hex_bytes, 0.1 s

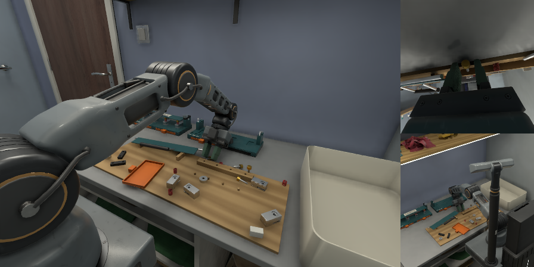R 40 355 586, -34 78 -53, 84 -1 -55, 29. Base. Camera 377, 0 41 91, 100 -1 0

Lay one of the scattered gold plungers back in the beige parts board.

800800800800800800E6C800800800
